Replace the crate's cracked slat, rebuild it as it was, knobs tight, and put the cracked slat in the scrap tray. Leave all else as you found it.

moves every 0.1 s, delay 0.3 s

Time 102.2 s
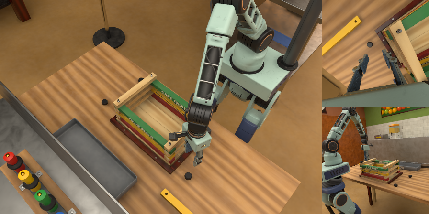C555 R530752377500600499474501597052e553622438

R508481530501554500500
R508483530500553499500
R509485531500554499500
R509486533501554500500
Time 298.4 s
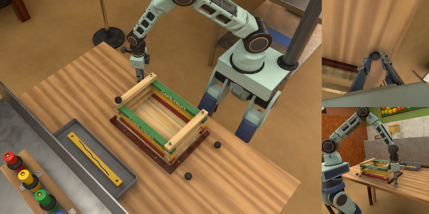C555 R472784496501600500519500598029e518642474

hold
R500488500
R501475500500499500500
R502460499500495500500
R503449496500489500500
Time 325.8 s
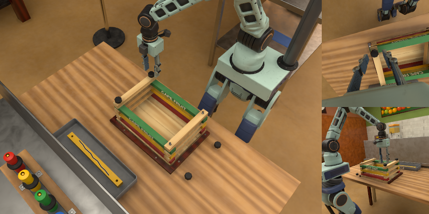C555 R489736470501600500578499438052e559615449

R540481462500445500500
R540485463500445499500
R540488463500446499500
R540492462500446499500
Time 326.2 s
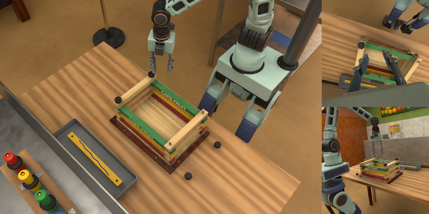C555 R503726456500600500600500501052e578606465

R541495462500445499500
R541500462500445499500
R541504462499446499500
R540510462499446499500
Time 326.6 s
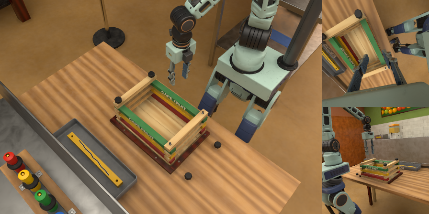C555 R520721440500600501567500574052e587605477

R540516462500446499500
R539525463500447499500
R537533465499450499500
R533541468499456499500
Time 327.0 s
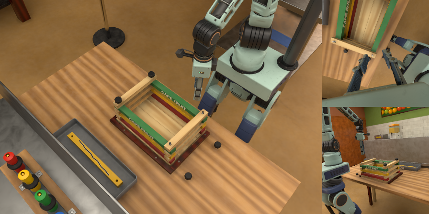C555 R538724423499600501491499600052e587605476

R529549472500462499500
R523555478499470499500
R516558484499477499500e496519438
R510559490499485499500
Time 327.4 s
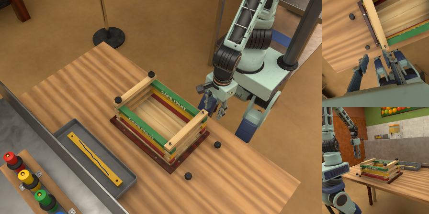C555 R553739409499600501428499569052e587607457

R506557492499491500500
R503547496499496500500
R500533499
R499518500
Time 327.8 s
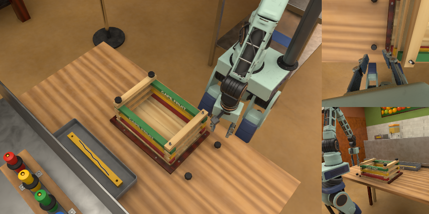C555 R560763403500600502410499543052e583616431

hold
R500500500499500500500
hold
R499501500
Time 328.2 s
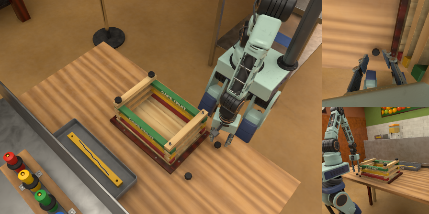C555 R560776402500600501409499541052e578622424

R499507500
R499514500
R499518500
R499517500
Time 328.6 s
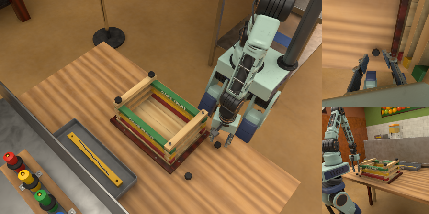C555 R560776402500600500409500540052e576622423

R500511501
hold
R500500500
R500499500500501500460
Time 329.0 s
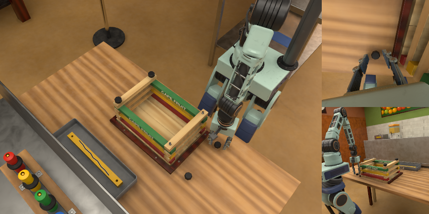C555 R560783402500600501409500540052e572627418

R500500500500501500460
R500500500500500500460
R500500500500500500460
R500500500500500500471
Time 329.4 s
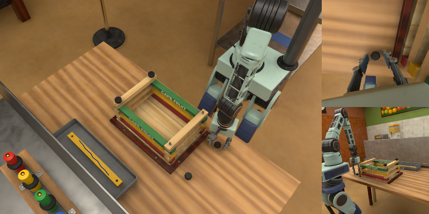C555 R560783402500600500409500541047e572627418

hold
hold
hold
R500489500
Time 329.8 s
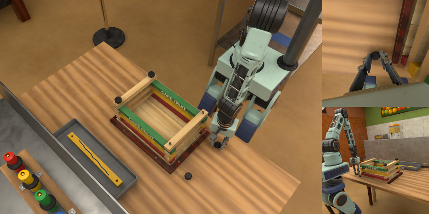C555 R560783402500600500409500541029e572627418

R499476500500499500500
R499461501500496500500
R498451503500492500500
R495444506501481500500
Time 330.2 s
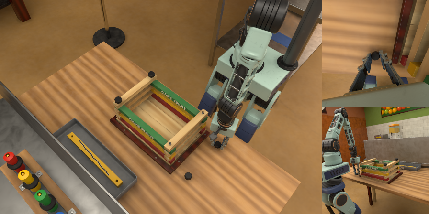C555 R560780402500600500409500541029e575624422

R491444509501470500500
R487450512501459501500
R485457513500451501500
R485467514500448501500
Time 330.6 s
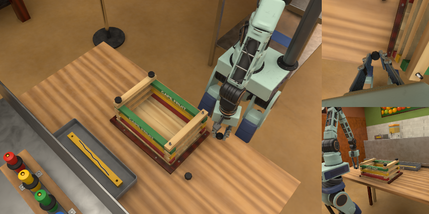C555 R559759404500600500402500521029e583611444

R484475514501448500500
R484482514501447500500
R485487513501448501500
R485491513500448501500
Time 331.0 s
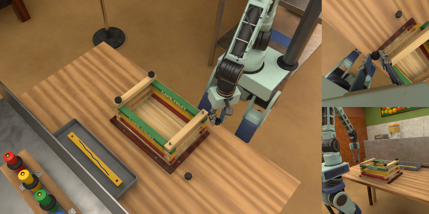C555 R553742409500600499412499452029e585606461

R485495513500448500500
R486500513501451500500
R488505511501456501500
R492509508500469501500
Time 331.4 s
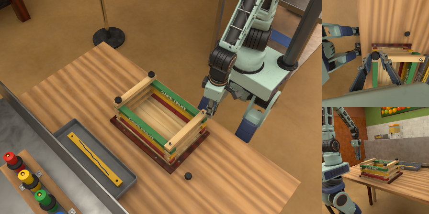C555 R546736415501600499471500404029e585605466

R495510505500482500500
R498507502500492500500
hold
hold
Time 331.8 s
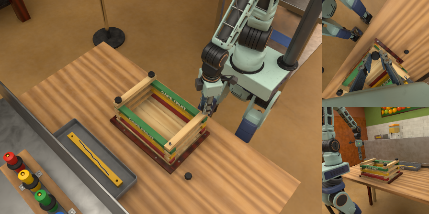C555 R542739419501600500526500403029e583606464

hold
hold
R500501500
R499503500
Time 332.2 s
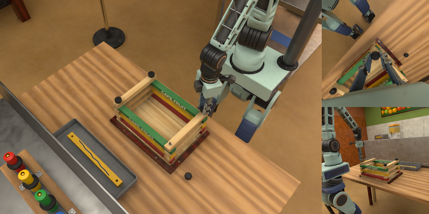C555 R541740420501600500530500405029e583606464

R499505501
R500506501
R500506500
R500506500
R500506500
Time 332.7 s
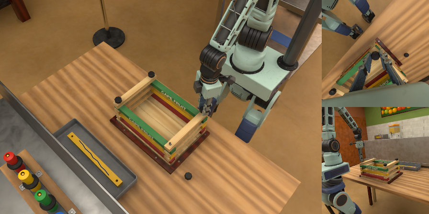C555 R541741420501600500530500405029e582606462

R500506500
hold
hold
R499501500500523500500
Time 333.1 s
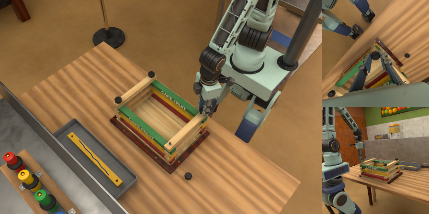C555 R541744420501600500530500405029e581606460

R499501500500546500500
R499501500500556500500
R500501500500556500500
R500501500500557500500
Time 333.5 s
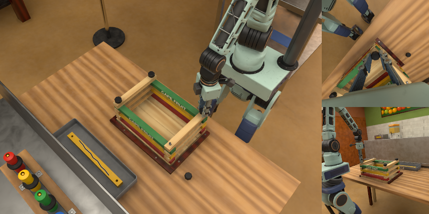C555 R541744420501600500507500400029e581607460

R500501500500557500500e503500495
R500501500500557499500
R500501500500556499500
R500501501500557499500
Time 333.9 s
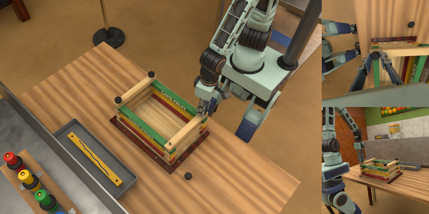C555 R541744420500600500431500428029e582606459

R500501500500557499500
R501501500500557499500
R501501500500557499500
R501501500500557499500
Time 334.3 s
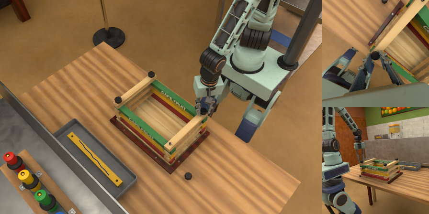C555 R541744420500600500400500503029e583606458

R501501500500556499500
R501501500500557499500e504501495
R501501500500557499500
R501501500500558499500
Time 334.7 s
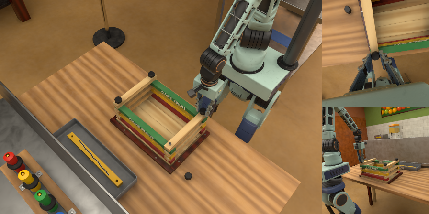C555 R541744420500600500435500576029e583606458

R501501500500557499500
R501501499500557499500
R501501499500557499500
R501501499499557499500e506501493
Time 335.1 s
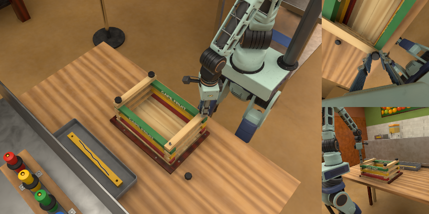C555 R541744420500600501514499599029e585607456

R501501499499557499500
R501501499500556499500
R501502499500553499512
R501502499500534499500
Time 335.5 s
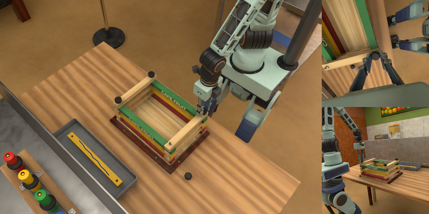C555 R541744420500600500583500555029e587607453

R501501499
R500499500500502500500
R500499500500496500500
R500500500500476500500
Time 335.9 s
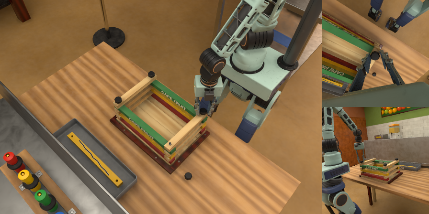C555 R541745420501600500600499498041e589608451

R500500500500454500500
R500500500499444500500
R500499500499443500500
R500500501500443500500
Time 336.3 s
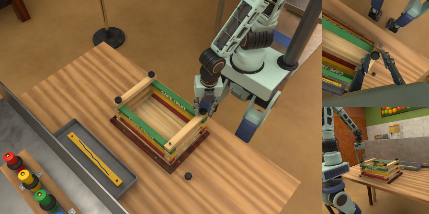C555 R541744420501600500598499521041e587607453

R500500500500442500500
R500500500499442500500
R500499500499443500500
R500500500500444501500
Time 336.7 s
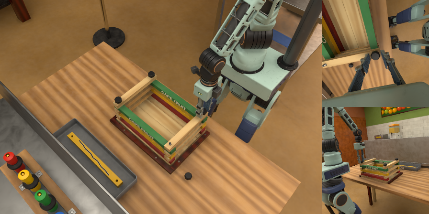C555 R541744420501600501548499588041e585607455

R500500500500443501500
R500500500500442500500
R499499500500442500500
R499500500500443500500
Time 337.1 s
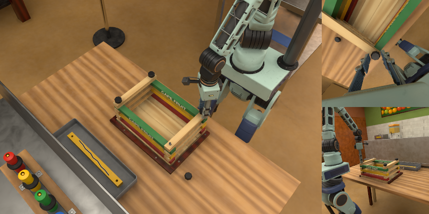C555 R541744420500600500466500594041e584607457

R500500500500443500500
R500500500500443500500
R500500500499443500500
R500500500499443500500
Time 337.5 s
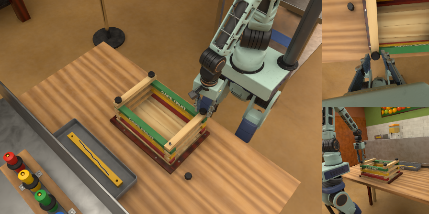C555 R541744420500600500406500535041e582607458

R500500500500443500500
R500500500500442500500
R500500500500442500500
R500499501500443501500
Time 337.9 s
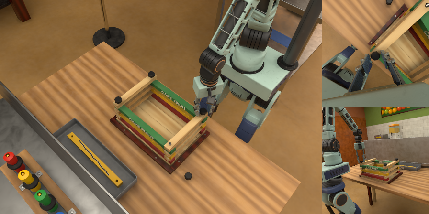C555 R541744420501600500412500453041e581606459

R500499500500447501460
R500500500500467500500
R500501500500487500500
hold
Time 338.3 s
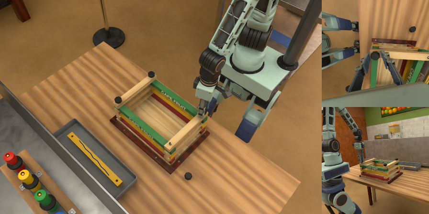C555 R541744420500600500478500403041e581606460

R500500500
hold
R500500500500505500500
R500500500500524500500
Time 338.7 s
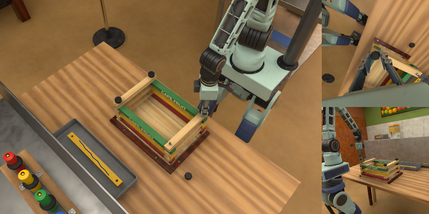C555 R541744420500600500498500400030e581606460

R500500500500545499500
R500500500500555499500e504501496
R500500500500558500500
R500500500501557500500
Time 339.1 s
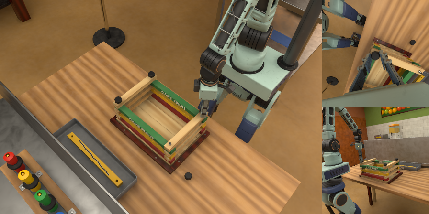C555 R541744420500600500474500403030e581606460

R500500500500558500500
R500500500500558499500
R500500500500557499500
R500500500500558499500
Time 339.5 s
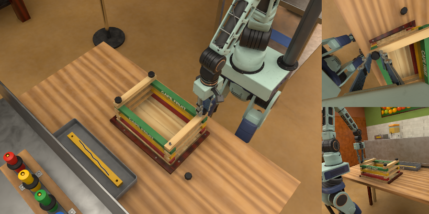C555 R541744420500600500410500456030e582607459

R500500500500557499500
R500500500500558499500
R500501500500558499500
R500501500500557499500
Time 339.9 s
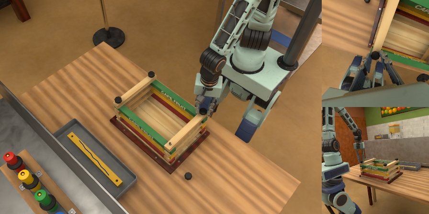C555 R541744420500600500408500539030e583607458

R501501500500558500500
R501501500500558500500e505500495
R501501500500557500500
R501501500500557499500
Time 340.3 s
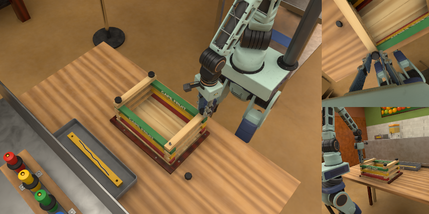C555 R541744420500600500470500595030e584607457

R501501500500558499500
R501501500500557500500
R501501500501558500500
R501501500501558499500e507502491
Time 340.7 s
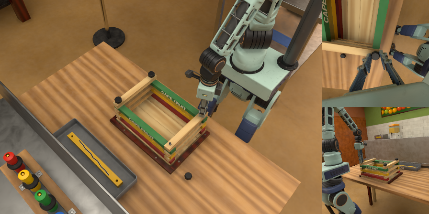C555 R541744420501600500552500586030e585607456

R501501500500554499500
R501501500500533499500
hold
hold
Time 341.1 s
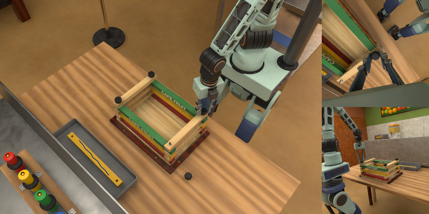C555 R541744420500600500599500517030e588607453

R501501500500500499500
R500500500500500500500
hold
hold
hold
